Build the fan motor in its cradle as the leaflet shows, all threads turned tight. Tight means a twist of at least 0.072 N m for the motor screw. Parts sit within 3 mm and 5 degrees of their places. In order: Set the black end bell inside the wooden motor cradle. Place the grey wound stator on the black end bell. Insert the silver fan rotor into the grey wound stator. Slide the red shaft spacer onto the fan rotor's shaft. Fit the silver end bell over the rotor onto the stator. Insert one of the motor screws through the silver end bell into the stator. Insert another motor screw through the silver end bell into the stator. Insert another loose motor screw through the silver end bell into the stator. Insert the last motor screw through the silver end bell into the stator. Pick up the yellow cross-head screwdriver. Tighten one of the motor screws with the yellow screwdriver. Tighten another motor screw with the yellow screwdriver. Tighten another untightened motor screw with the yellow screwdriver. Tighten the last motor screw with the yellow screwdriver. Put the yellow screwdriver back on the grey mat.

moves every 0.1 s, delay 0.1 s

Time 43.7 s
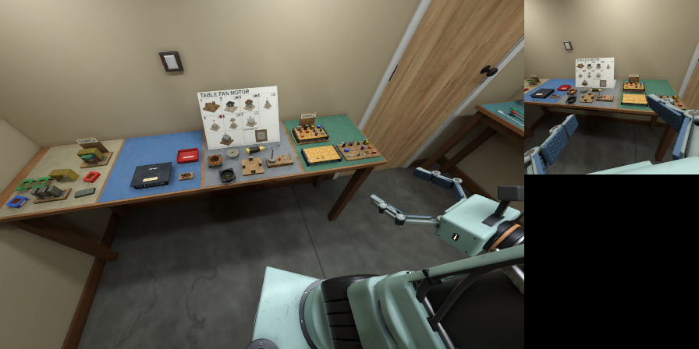C551 R585593317462536585588485546138e557500252

hold
B503501505
B510505517
B521510533
B530515548
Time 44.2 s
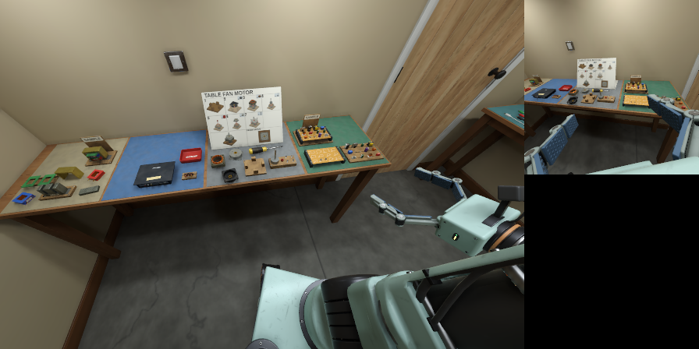C551 R585593317462536585588484546138e557500252

B536518559
B540520566
B542521569
B541521566
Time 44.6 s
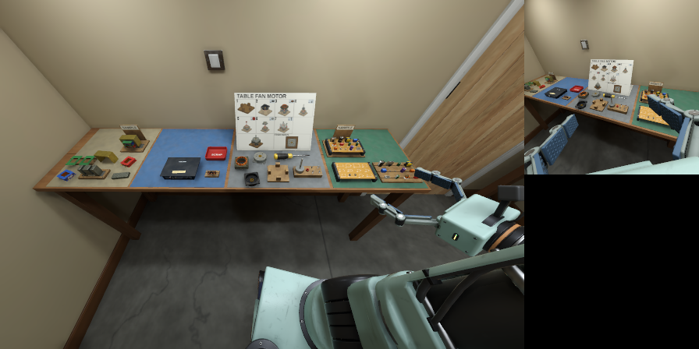C551 R585593317462536585587485546138e557500252

B537519560
B530515549
B521511535
B511506520
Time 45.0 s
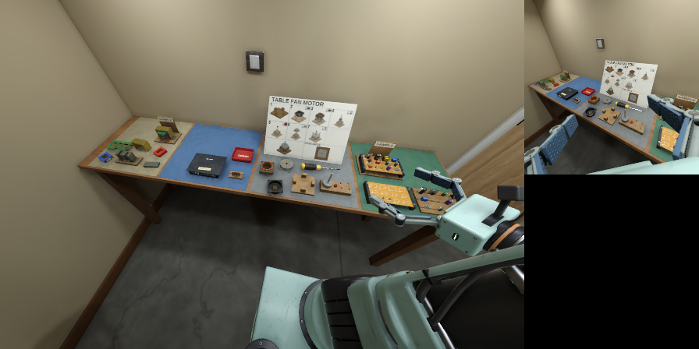C551 R585594317462537585587485546138e557500251

hold
hold
hold
hold
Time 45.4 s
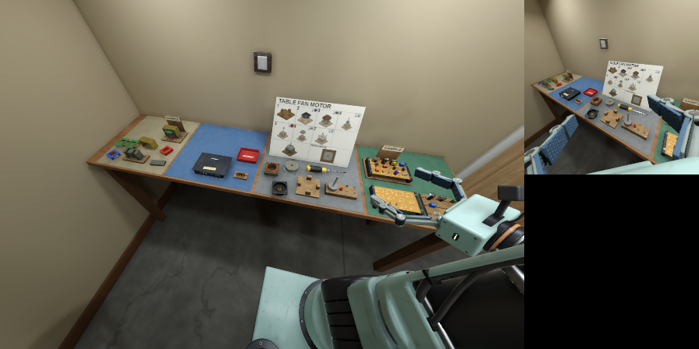C551 R585593317462536585588484546138e557500252

hold
R499501500500499499500
R495505502499496496500
R489511506498489491500
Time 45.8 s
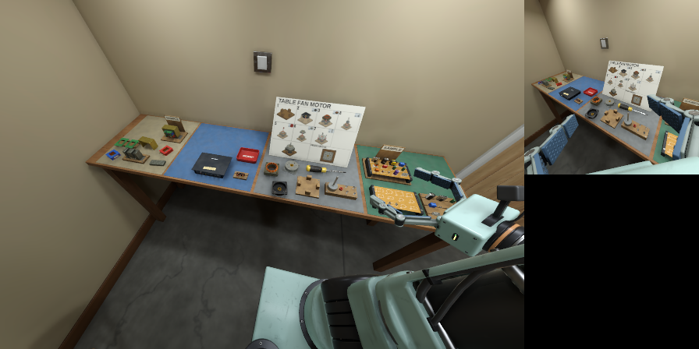C551 R584594318461538584586482548138e557500252

R482518510497481485500
R475525512497473479500
R471530513499464472500
R470533514502457468500
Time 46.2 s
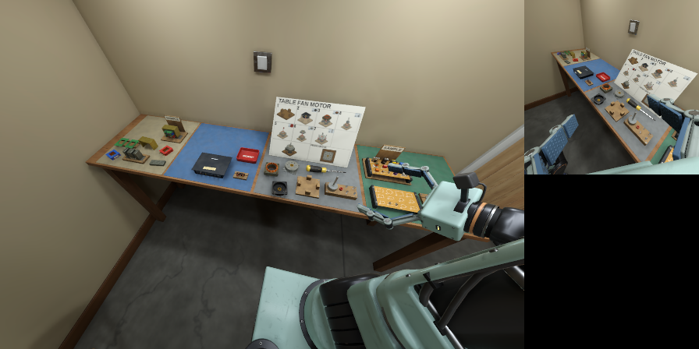C551 R574604322445555564552462577138e559500256

R471534517506451464500
R473532522510446463500
R474528529515441462500
R473521538519440464500
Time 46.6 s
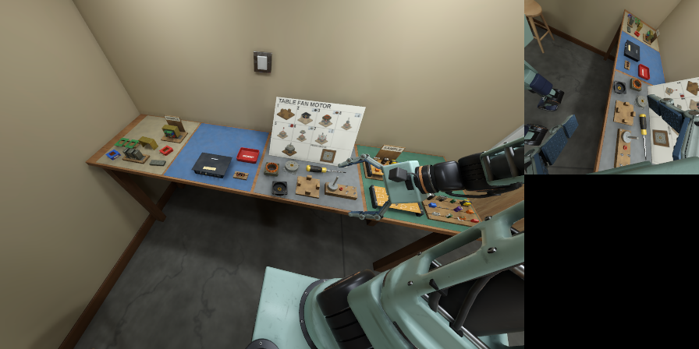C551 R562618332446580527457446573138e561502264

R469514545523440467500
R464506550525441471500
R458499552525445475500
R453494550524450479500
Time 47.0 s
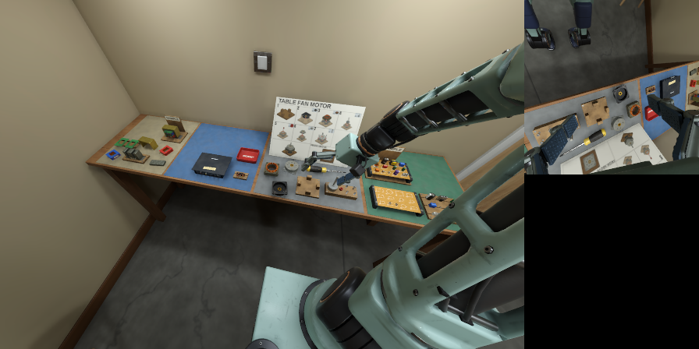C551 R547622353466592518406468488138e558503273

R451490543522457484500
R455489534519466488500
R465490524515476492500
R478494514509486496500
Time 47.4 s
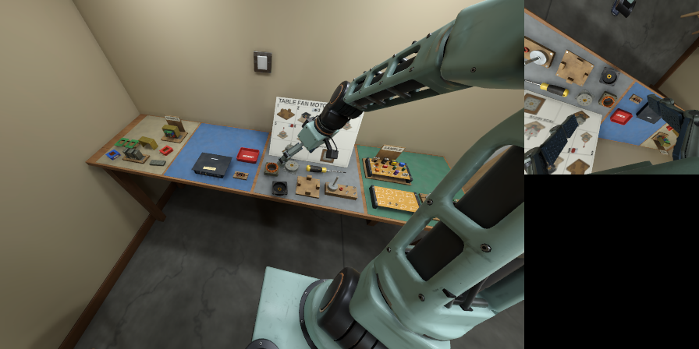C551 R527617368473592527425497434138e555504277

R492497505504495499500
hold
R501500499
hold
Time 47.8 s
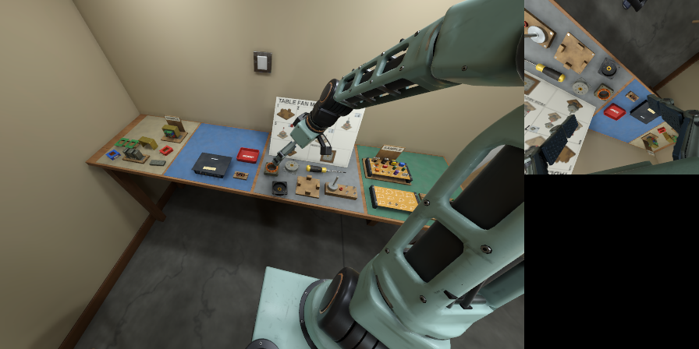C551 R525617370472591529428500431138e554504277

hold
R500502500
R500507500e500507501
R500513500e499514500
R500518500e499519499
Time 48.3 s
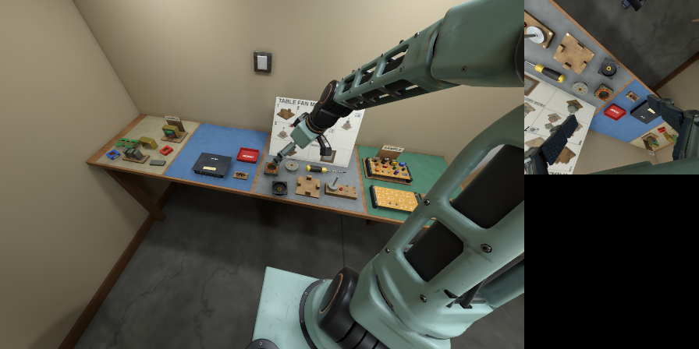C551 R525617370472591529428500431138e554505278

R500522500e500521501
R500527500e502522504
R500524500e502521503
R500521500e501521501
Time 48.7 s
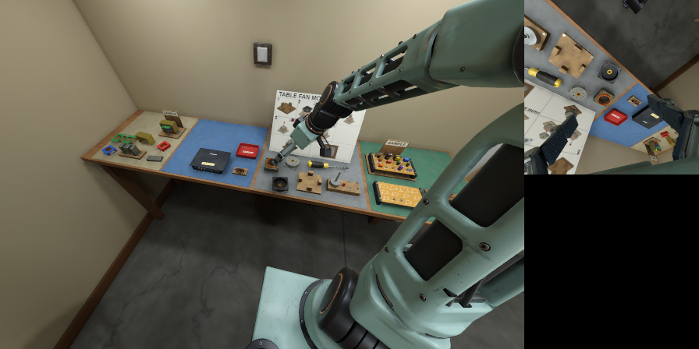C551 R525619370472591529428500431138e555505279

R501519500e499520499
R500520500e499521500
R500520500e499521499
R500520500e500521499
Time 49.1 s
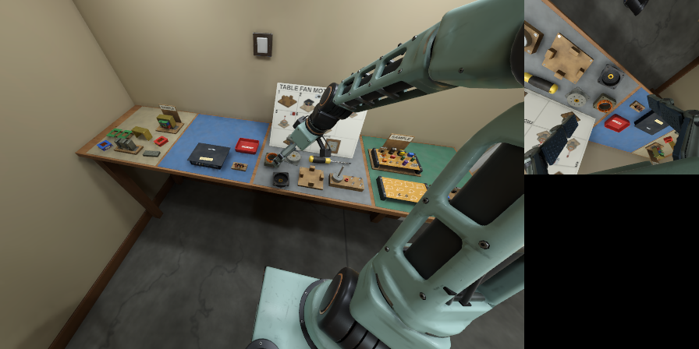C551 R525619370472591529428500431138e555505278

R500521499e500521500
R500521500e500520500
R500520500e500520501
R500518500e500520500
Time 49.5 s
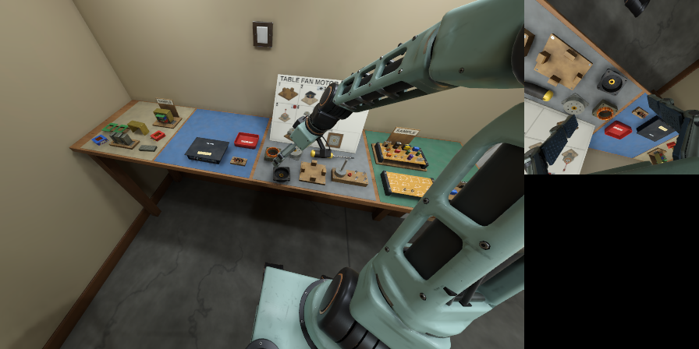C551 R525619370472591529428500431138e555505278

R500520500e500520500
R500520500e499520500
R500519500e499520500
R500520500e500520500
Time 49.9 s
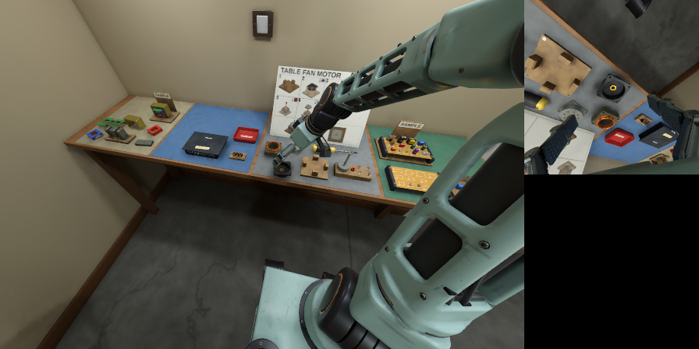C551 R525619370472591529428500431138e555505278

R500520500e500520500
R500517500e499520498
R500512500e498518496
R500506500e498510497
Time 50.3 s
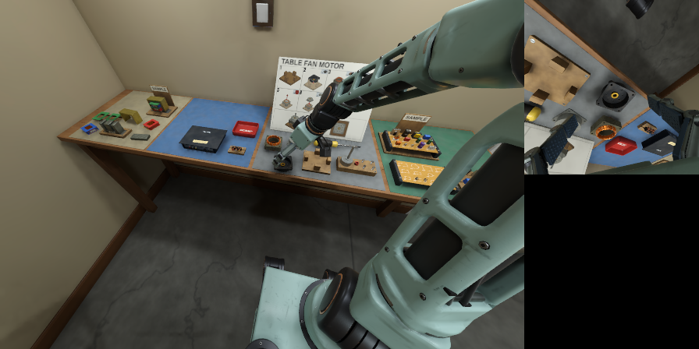C551 R525618370472591529428500431138e554505277

hold
R500500500
hold
hold
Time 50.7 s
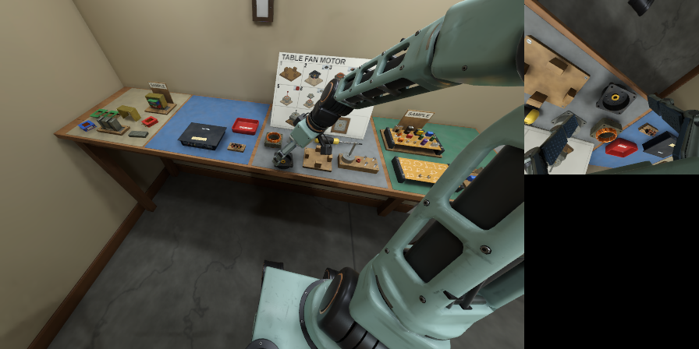C551 R525616370472591529427500431138e554504277

R495507497499500499484
R491512494
R491515498
R495515502
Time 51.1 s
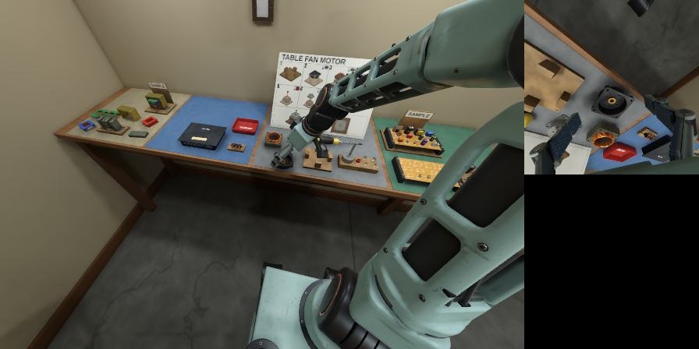C551 R522621369473592529428500431122e554504279

R497511503
R498506501
hold
hold
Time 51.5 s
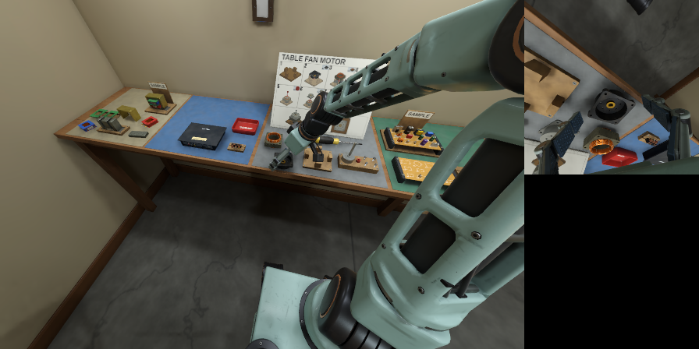C551 R521624369473592529428500431122e555505282

R501500500500501500460
R500500501500501500460
R500500501500500500460
R500500500500500500460
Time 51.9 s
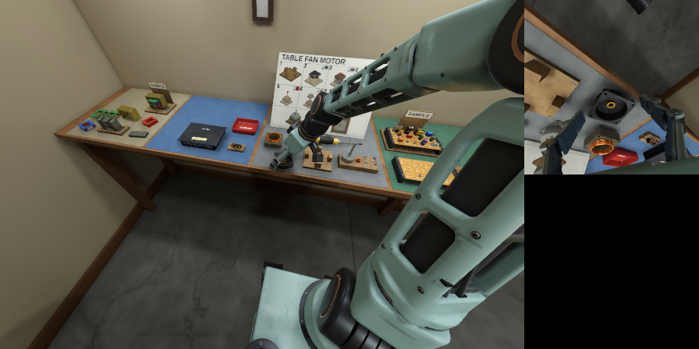C551 R521624370473592529427500432103e555505282

R500500500500500500460
R500500500500500500490
R500500500500500500490
R500500500500500500490
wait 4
R504487500500501500500
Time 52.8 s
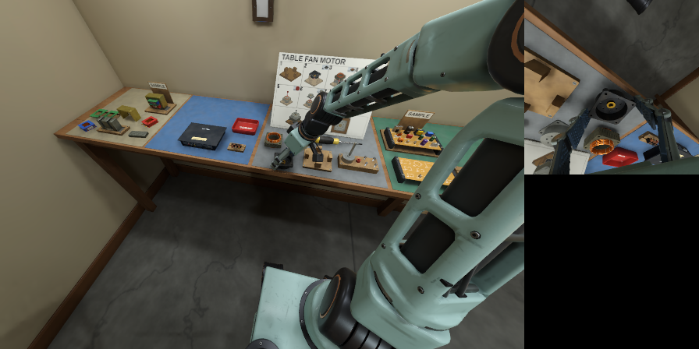C551 R521624370473592529427500432095e555505282

R511473501500503500500
R524469503500505499500
R537474504500506500500
R545481505500506500500
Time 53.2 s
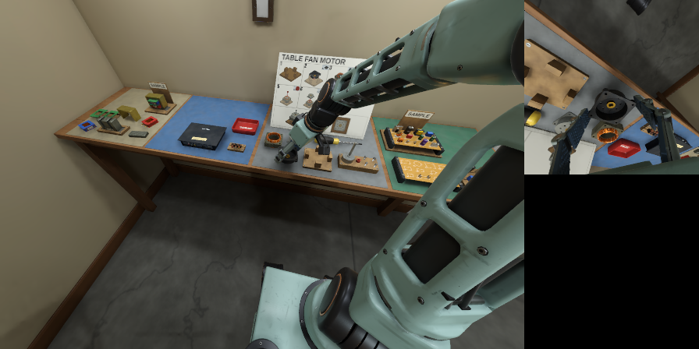C551 R529614370475592530423501436095e553502274

R549488505500506500500
R548496505500506500500
R543502504500506500500
R530507503
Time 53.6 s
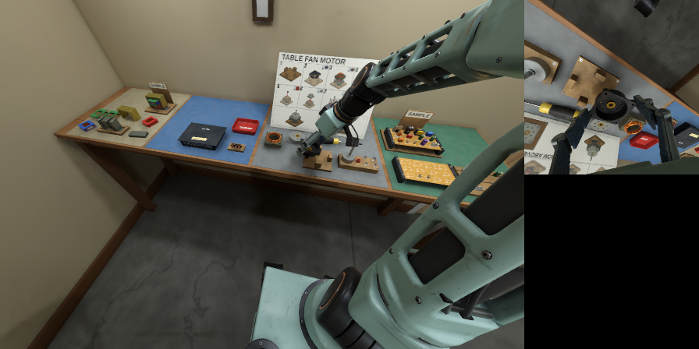C551 R549609373477592532418500443095e557503274

R516510502500502499500
R507510501
R501508500
R500504500
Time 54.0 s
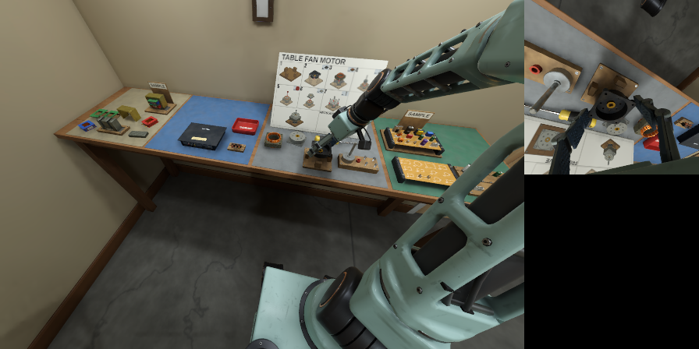C551 R556613373479592533416500445095e560504276

R500502500
R500502500
hold
hold
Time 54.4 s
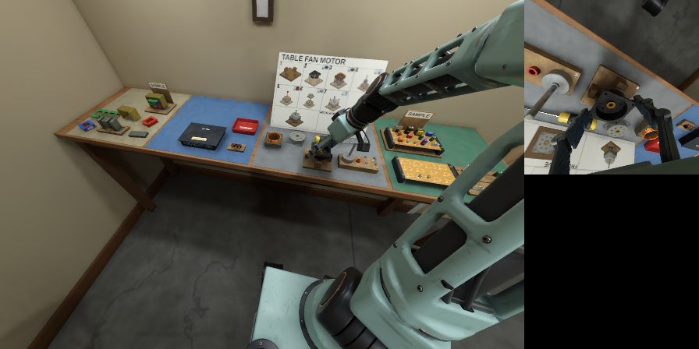C551 R556615373479592533416500445095e560504276

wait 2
R499502500501501501500
R499505501
R500510500
R500513500
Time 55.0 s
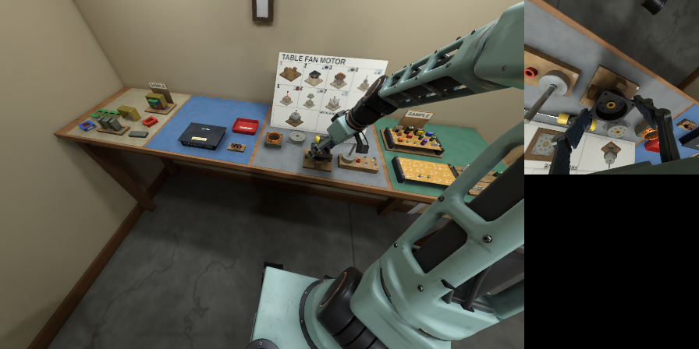C551 R556616374479592534416500446095e561505277

R500511500
R500507500
R500505500
R500505500
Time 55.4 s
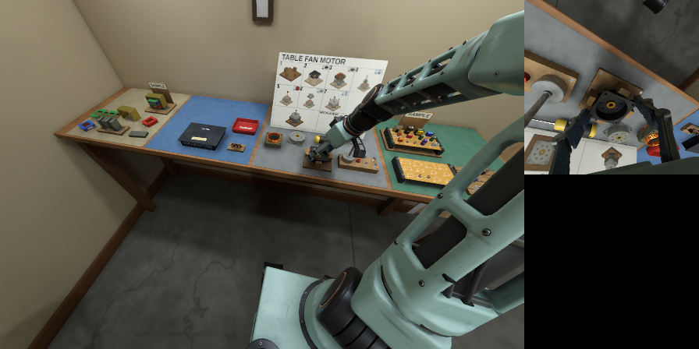C551 R556621374478592534416500446095e563506279

hold
hold
R500501500500500500522
hold
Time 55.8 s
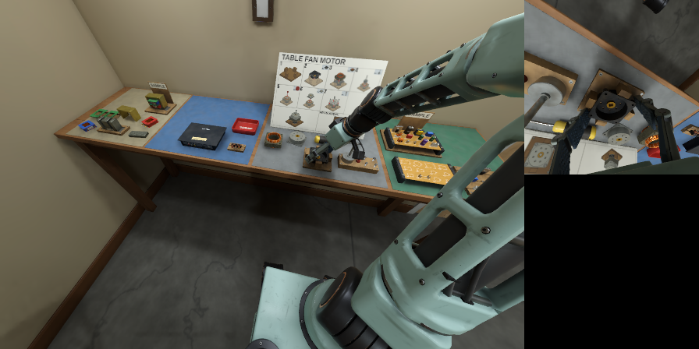C551 R556621374478592534416500446095e563506279

hold
hold
hold
hold
